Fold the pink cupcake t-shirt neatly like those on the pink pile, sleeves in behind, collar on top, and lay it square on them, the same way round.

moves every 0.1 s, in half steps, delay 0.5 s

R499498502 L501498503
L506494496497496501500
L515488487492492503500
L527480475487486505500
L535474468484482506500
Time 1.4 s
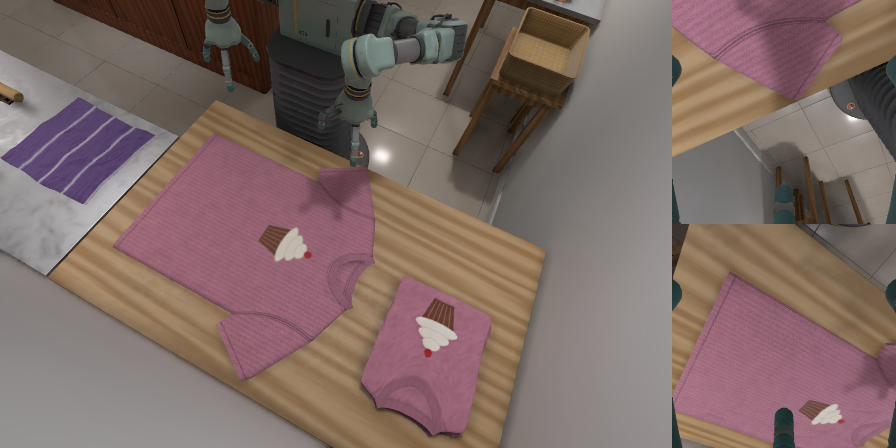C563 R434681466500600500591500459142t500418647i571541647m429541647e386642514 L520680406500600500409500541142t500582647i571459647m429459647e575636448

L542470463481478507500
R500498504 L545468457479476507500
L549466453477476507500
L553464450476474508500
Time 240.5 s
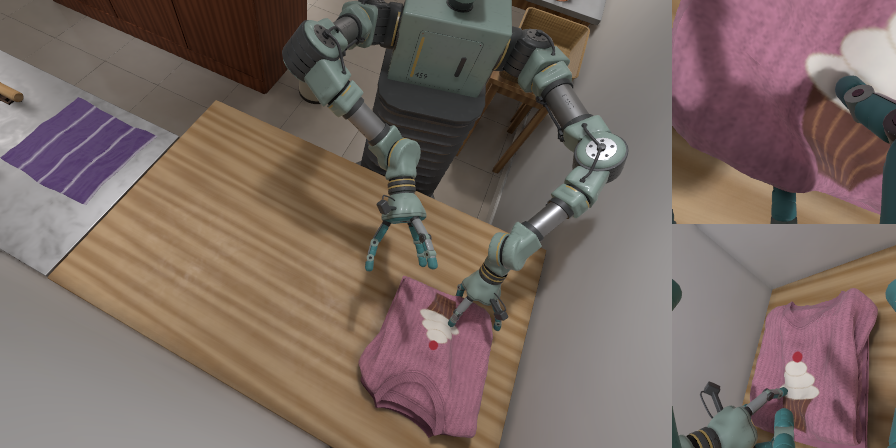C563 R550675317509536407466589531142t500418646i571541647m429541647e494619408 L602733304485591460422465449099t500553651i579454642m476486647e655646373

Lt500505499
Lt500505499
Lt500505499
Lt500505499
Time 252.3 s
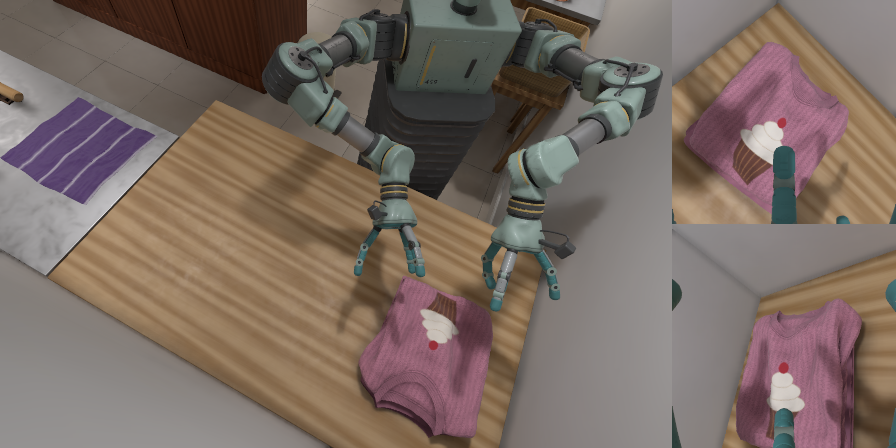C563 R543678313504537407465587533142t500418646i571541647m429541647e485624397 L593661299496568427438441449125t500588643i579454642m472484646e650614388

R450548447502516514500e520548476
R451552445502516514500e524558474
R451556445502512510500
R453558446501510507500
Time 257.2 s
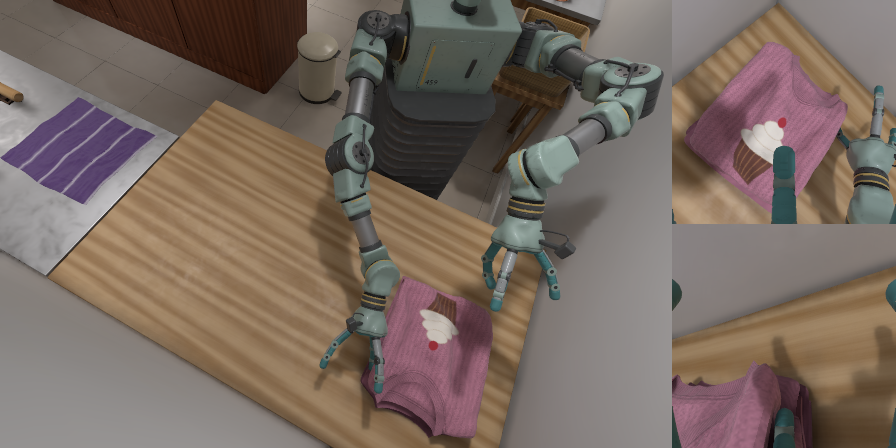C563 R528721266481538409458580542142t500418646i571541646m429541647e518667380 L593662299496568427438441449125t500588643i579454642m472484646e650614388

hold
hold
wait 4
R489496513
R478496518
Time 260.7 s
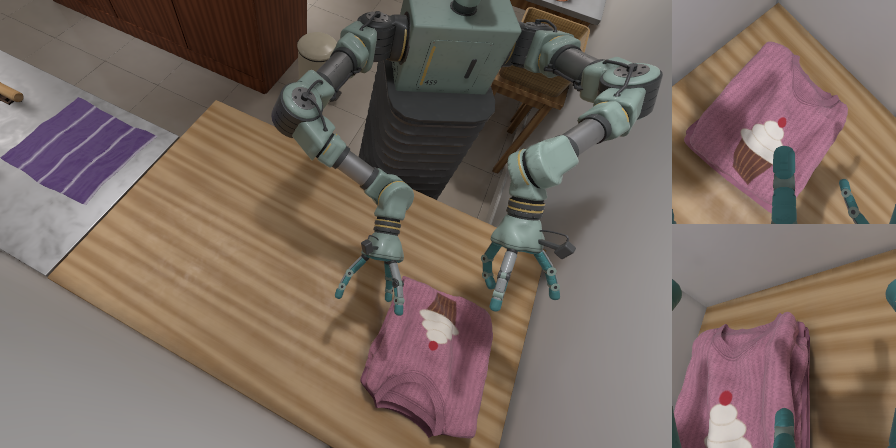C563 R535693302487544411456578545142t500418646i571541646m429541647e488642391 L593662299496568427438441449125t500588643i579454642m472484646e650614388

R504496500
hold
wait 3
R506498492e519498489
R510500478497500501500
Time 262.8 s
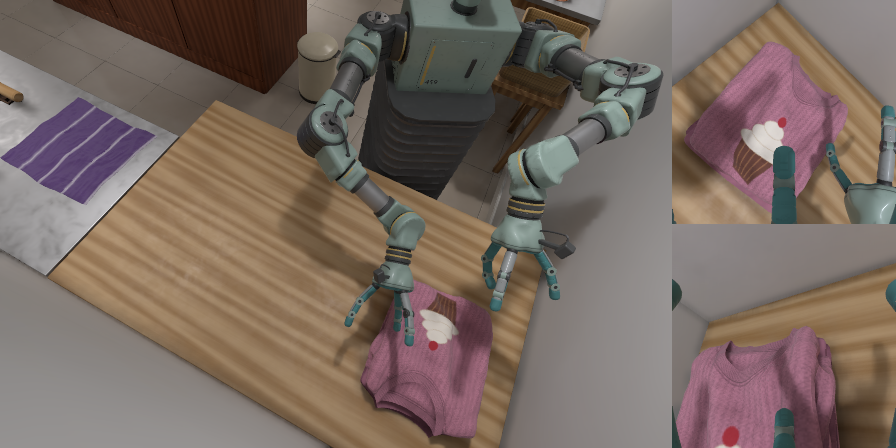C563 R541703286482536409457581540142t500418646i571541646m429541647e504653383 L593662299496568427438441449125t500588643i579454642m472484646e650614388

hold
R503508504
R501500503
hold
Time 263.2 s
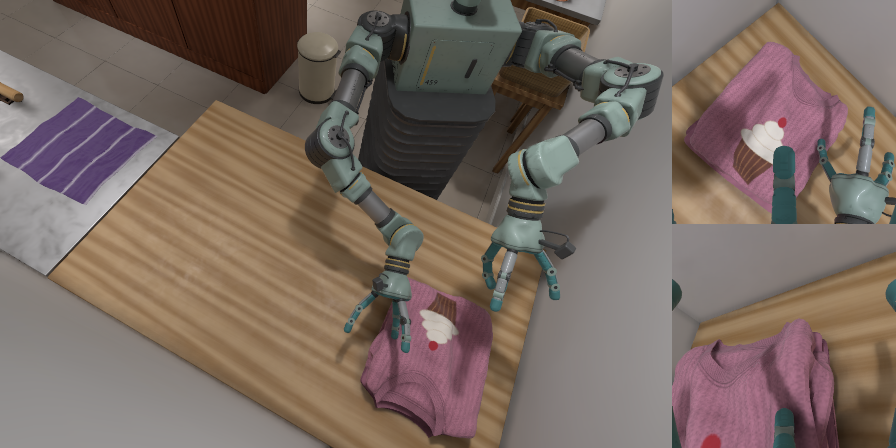C563 R541712285480534408457581539142t500418646i571541646m429541647e507660382 L593662299496568427438441449125t500588643i579454642m472484646e650614388

hold
hold
hold
hold
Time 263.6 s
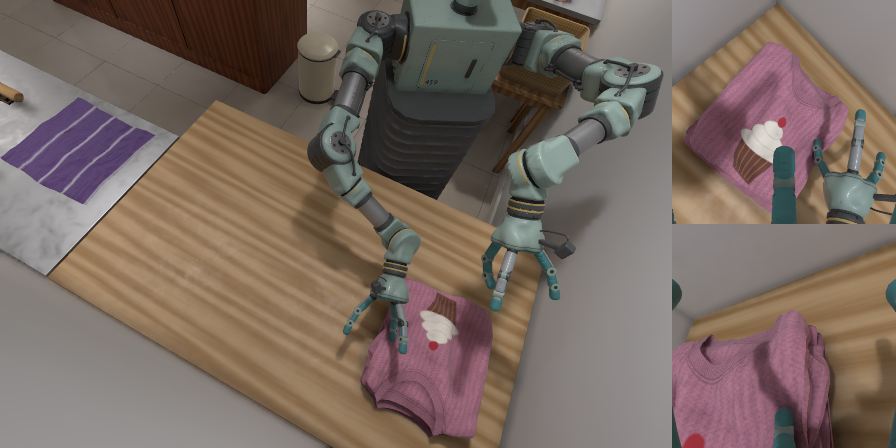C563 R541716285480534408457581539142t500418646i571541646m429541647e507662382 L593661299496568427438441449125t500588643i579454642m472484646e650614388

hold
hold
hold
hold
hold
hold
hold
Rm499500499
hold
hold
hold
hold
hold
hold
Rm500501500
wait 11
Rm499501500
hold
hold
R501502503
R501510503
R501518503
R501520503m500501500
R503508504
R503490504m500501500
R503470504
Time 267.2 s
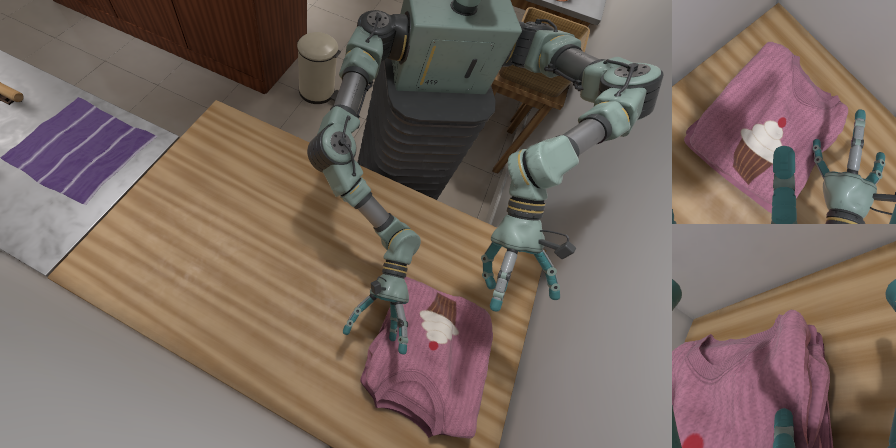C563 R541716285480534408457581539142t500418646i571541646m429541647e508662382 L593662299496568427438441449125t500588643i579454642m472484646e650614388

R500454504e497470496
R500442504e495462497
R498436504e491456500
R497432510502498501500m500500499
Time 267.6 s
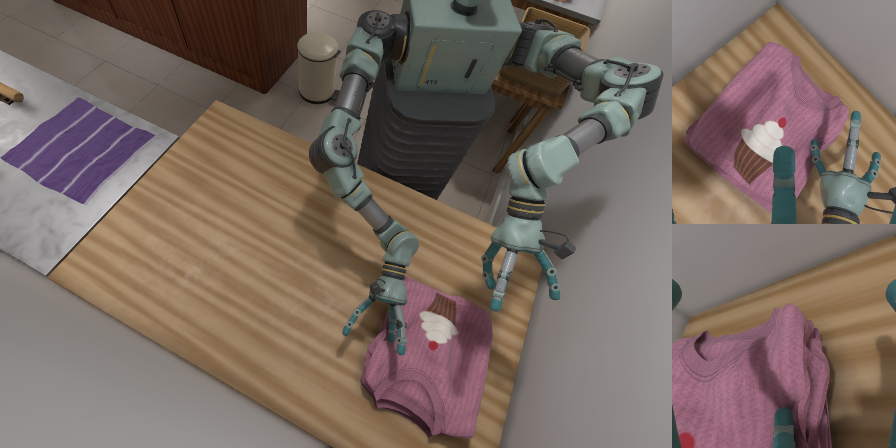C563 R541719285480534408457581539142t500418646i571541646m429541647e508664382 L593662299496568427438441449125t500588643i579454642m472484646e650614388

R496432518504496500500m500499500
R492434530505494498500
R489436537507494499500
R487444545507494499500
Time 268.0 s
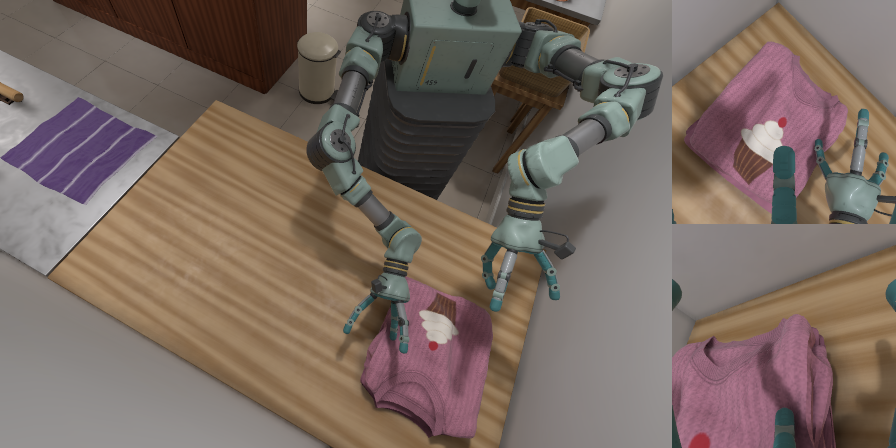C563 R541711285480534408457581539142t500418646i571541646m429542647e506658382 L593662299496568427438441449125t500588643i579454642m472484646e650614388

R487452549509494500500
R487462554508494497500
R487470554508496497500
R489478550507496499500
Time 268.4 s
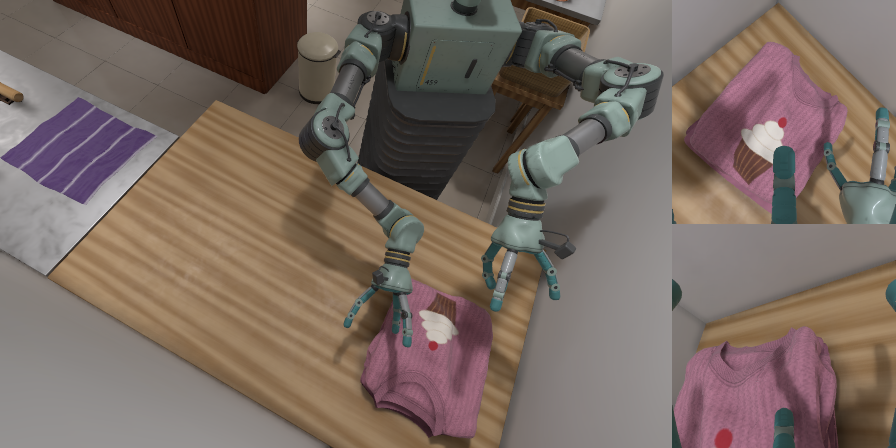C563 R540701288483537409457581540142t500418646i571541646m429541647e500650384 L593662299496568427438441449125t500588643i579454642m472484646e650614388

R490484544507498499500
R493488532504498500500
R497492521
hold
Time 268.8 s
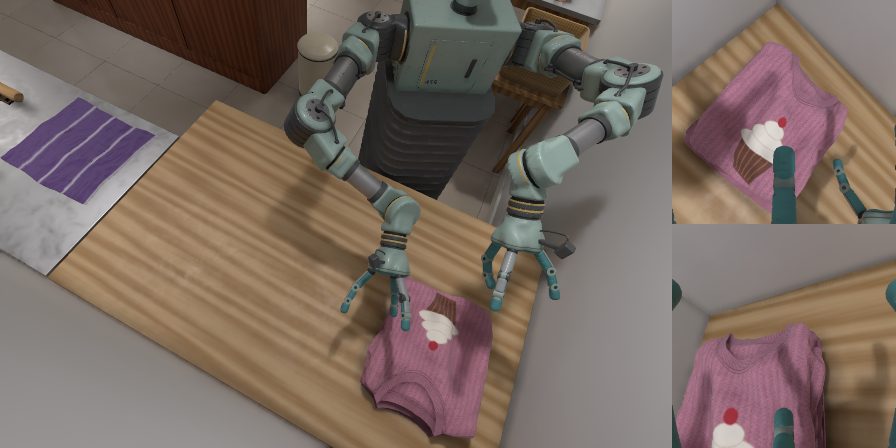C563 R537695296486541410456579543142t500418646i571541646m429541647e492644388 L593662299496568427438441449125t500588643i579454642m472484646e650614388

hold
hold
B501502500
B507509500
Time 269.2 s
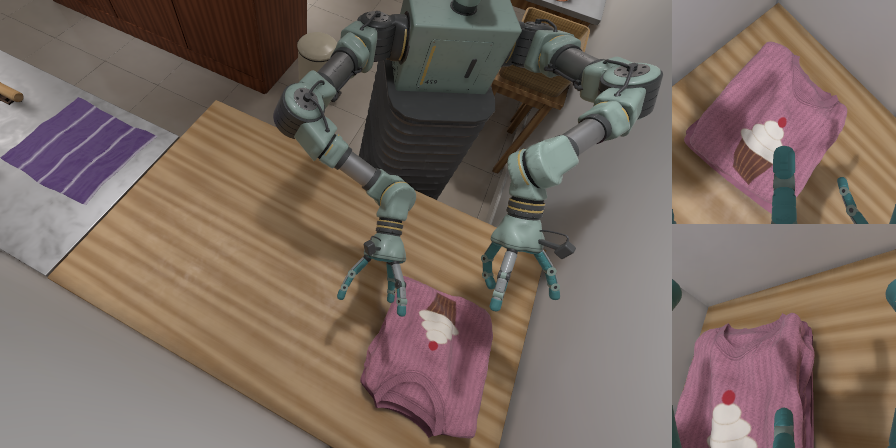C563 R536693301487544411456578544142t500418646i571541646m429541647e489642390 L593661299496568427438441449125t500588643i579454642m472484646e650614388

B514518500
B517523500
B513518500
hold
hold
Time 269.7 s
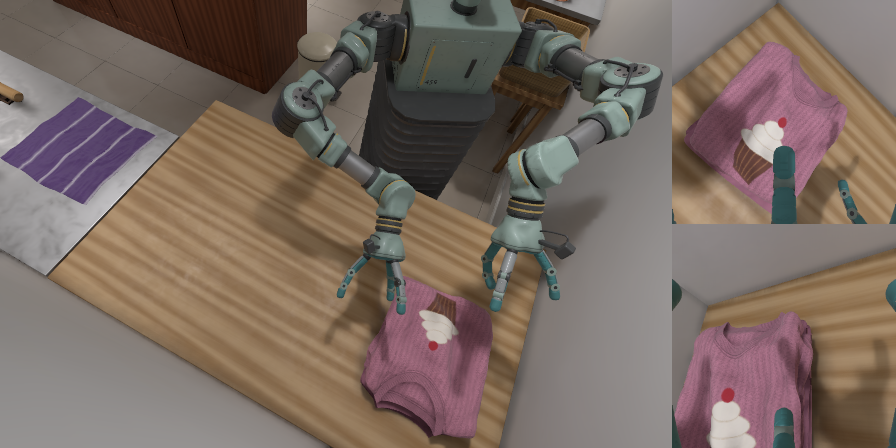C563 R536693302488544411456578544142t500418646i571541646m429541647e489641390 L593661299496568427438441449125t500588643i579454642m472484646e651614387

hold
hold
hold
hold
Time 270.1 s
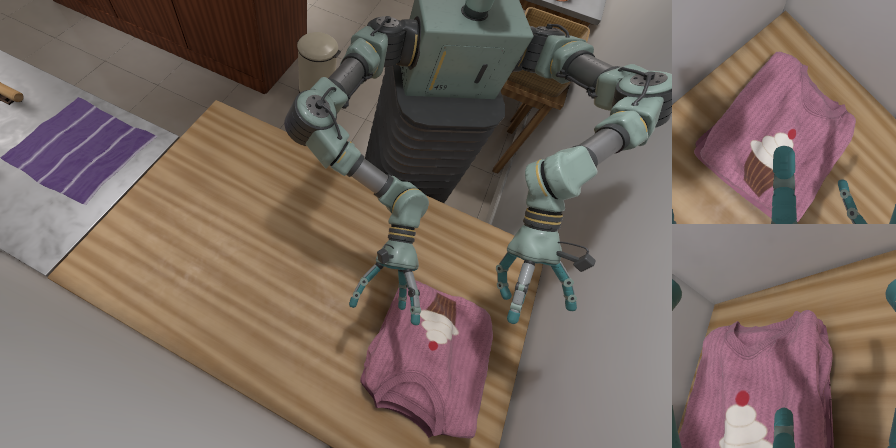C563 R544694296487544411455578545142t500418646i571541646m429541647e496641385 L602662293496568427438441448125t500588643i579454642m472484646e658615383

hold
hold
hold
hold
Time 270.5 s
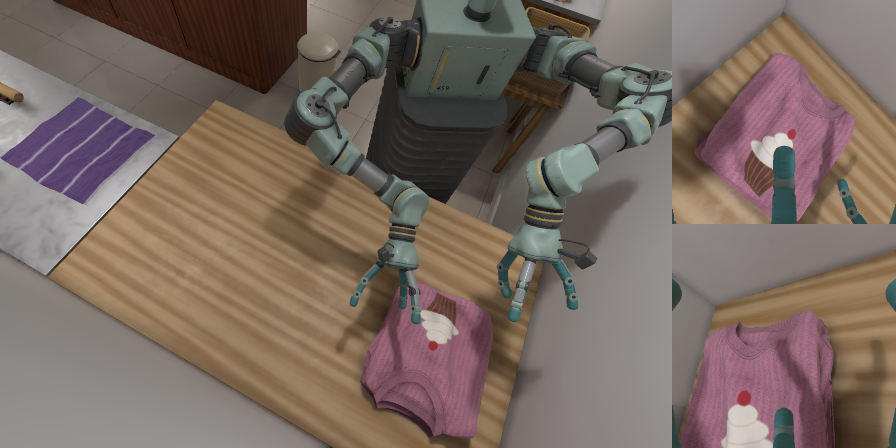C563 R542692298488543411456578544142t500418646i571541646m429541647e495641385 L599661295496567426437441449125t500588643i579454642m472484646e657614383

hold
hold
hold
R509498495498502495500 L504498502
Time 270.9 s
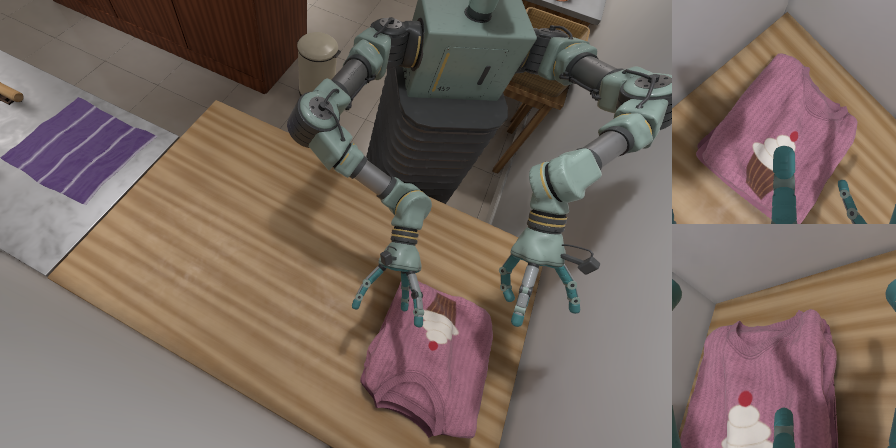C563 R544693296487544411456578545142t500418646i571541646m429541647e496641385 L602662293496568427438441448125t500588643i579454642m472484646e658614383

R511500490497506488500
R516502481496510480500
R519506474496512476500
R525510466494514471500
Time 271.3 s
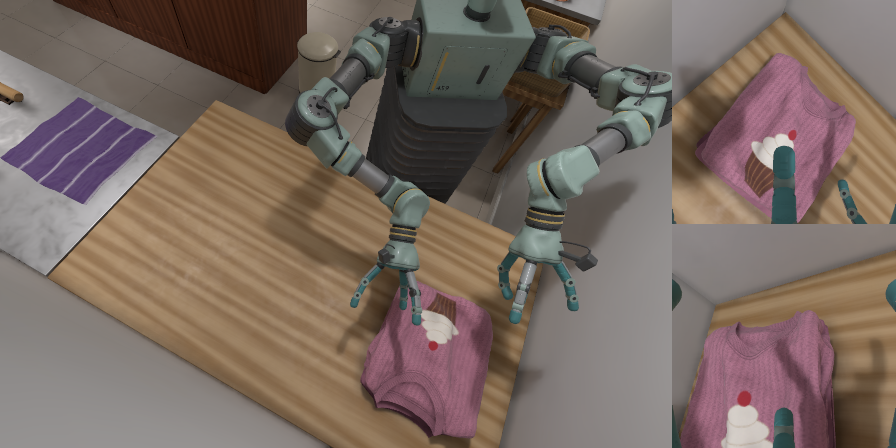C563 R543693297488544411456578544142t500418646i571541646m429541647e496641385 L601661294496568426438441449125t500588643i579454642m472484646e658614383

R531514459494516466500
R536522453493518463500
R540524450492520461500
R544528446492520461500
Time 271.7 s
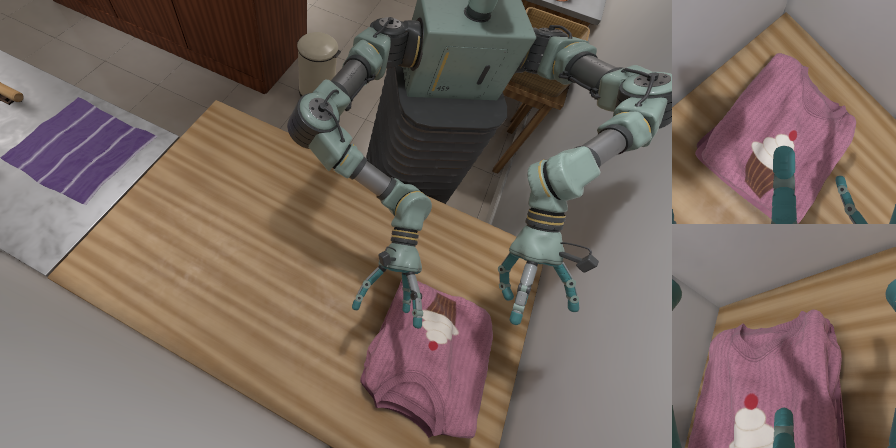C563 R545693295488543411461581545142t500418646i571541646m429541647e497643384 L601661294496568427438441449125t500588643i579454642m472484646e658614383

R548532443491518463500
R555536433492514474500
R561542425
R562548428495504496500
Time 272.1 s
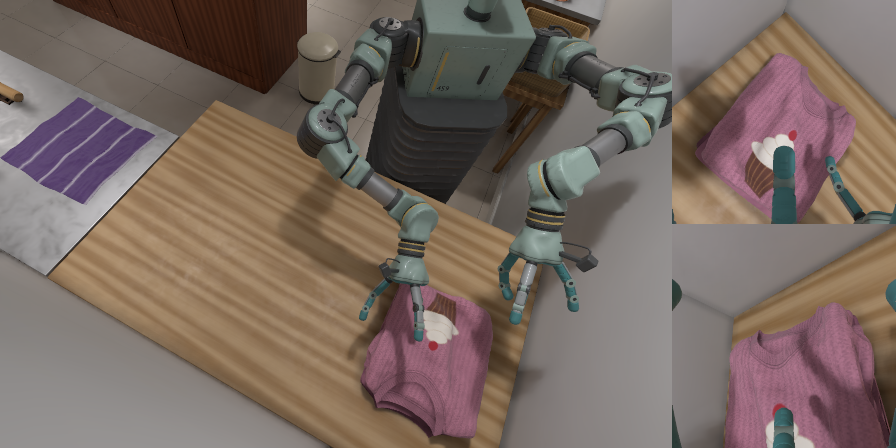C563 R549696288488543411480587545142t500418646i571541646m429541647e502648381 L601661294496568427438441449125t500588643i579454642m472484646e658614383

R555552438
R537560460497502501500
R520564481
R506568496
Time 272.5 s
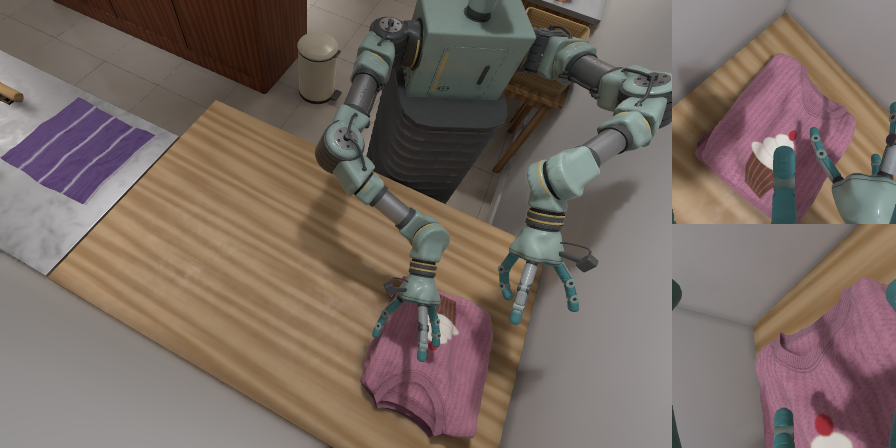C563 R557702277487542410505591542142t500418646i571541646m429541647e518658375 L601661294496568427438441449125t500588643i579454642m472484646e658614383

R500570504
R499568506
R500556504
R500522504
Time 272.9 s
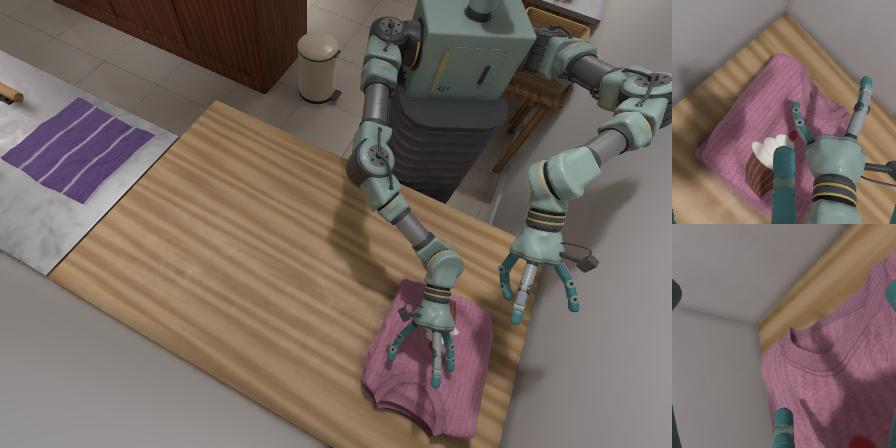C563 R566712267486541410506591541142t500418646i571541646m429541647e534666373 L601662294496568427438441449125t500588643i579454642m472484646e658614383

R500486504
R500454504i500501500m500502499e492470494
R500438504
R500434504
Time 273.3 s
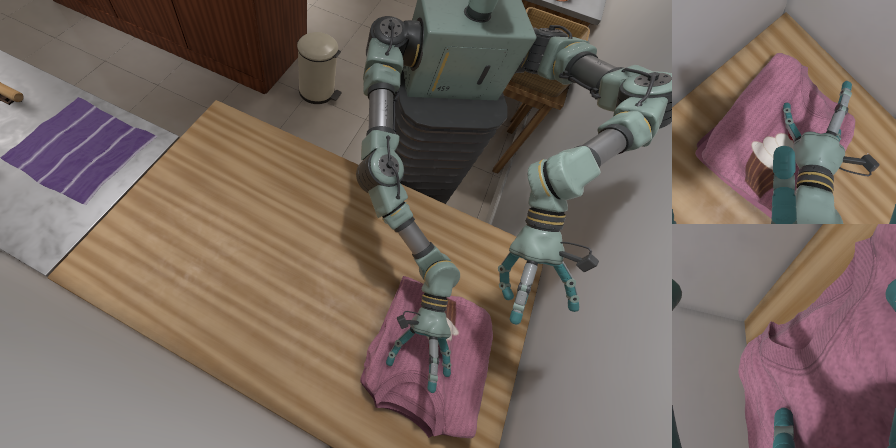C563 R566723266485541410506591541142t500418646i571541647m429540647e538673375 L601661294496568427438441449125t500588643i579454642m472484646e658614383

R501436507
R508444520503504499500
R519452534505506498500
R537458558508508497500
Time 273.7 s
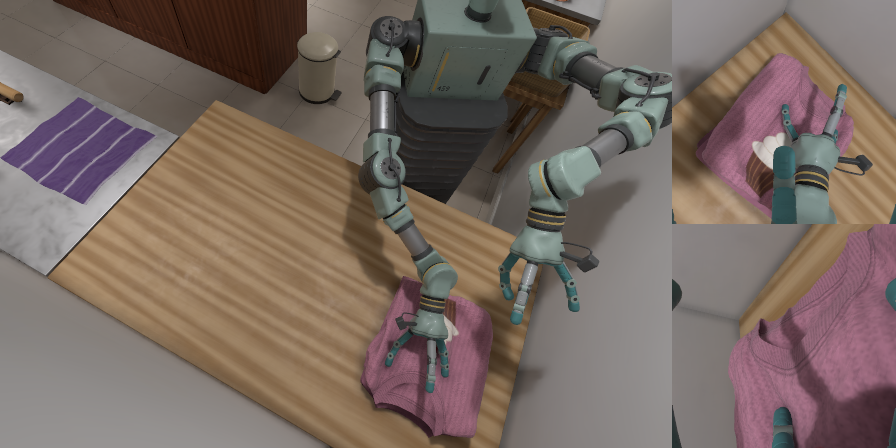C563 R566723266486541410506591541142t500418646i571540646m429540647e538673374 L601661294496568427438441449125t500588643i579454642m472484646e658614383

R549462577510510498500
R558468592510510498500
R561476598510510498500
R563488599510510498500e519494498
